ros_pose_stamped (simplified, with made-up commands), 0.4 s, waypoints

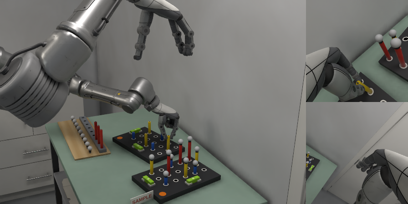R 538 -427 564, 0 0 -100, 100 0 0, 104, tips 9 -10 133, 25 112 135, 7 113 135, -11 113 131. L 793 46 86, 1 0 -100, -99 13 -1, 0, tips 16 -38 135, 18 -61 136, 7 -49 67, -11 -47 60. Base. Camera 148 -1282 792, 37 86 -36, 92 -40 0
right_pose: {position: {x: 0.5385, y: -0.4272, z: 0.5637}, orientation: {x: -0.707, y: -0.707, z: 0.000, w: 0.001}}
right_gripper: {position: 0.1037}
right_thumb: {thumb_x: 0.0088, thumb_y: -0.0100, thumb_z: 0.1331}
right_index: {index_x: 0.0249, index_y: 0.1122, index_z: 0.1349}
right_middle: {middle_x: 0.0065, middle_y: 0.1127, middle_z: 0.1353}
right_ring: {ring_x: -0.0114, ring_y: 0.1131, ring_z: 0.1313}
left_pose: {position: {x: 0.7926, y: 0.0459, z: 0.0859}, orientation: {x: -0.661, y: 0.751, z: -0.002, w: 0.003}}
left_gripper: {position: 0.0004}
left_thumb: {thumb_x: 0.0165, thumb_y: -0.0381, thumb_z: 0.1346}
left_index: {index_x: 0.0182, index_y: -0.0606, index_z: 0.1356}
left_middle: {middle_x: 0.0074, middle_y: -0.0487, middle_z: 0.0675}
left_ring: {ring_x: -0.0107, ring_y: -0.0471, ring_z: 0.0601}
base: {forward: 0.0000, left: 0.0000, turn_left: 0.000}

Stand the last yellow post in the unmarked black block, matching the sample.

right_pose: {position: {x: 0.5385, y: -0.4273, z: 0.5637}, orientation: {x: -0.707, y: -0.707, z: 0.001, w: 0.001}}
left_pose: {position: {x: 0.7913, y: 0.0463, z: 0.0789}, orientation: {x: -0.661, y: 0.751, z: -0.002, w: 0.003}}
left_gripper: {position: 0.0000}
left_thumb: {thumb_x: 0.0175, thumb_y: -0.0531, thumb_z: 0.1294}
left_index: {index_x: 0.0196, index_y: -0.0461, index_z: 0.1305}
left_middle: {middle_x: 0.0073, middle_y: -0.0482, middle_z: 0.0678}
left_ring: {ring_x: -0.0107, ring_y: -0.0464, ring_z: 0.0605}
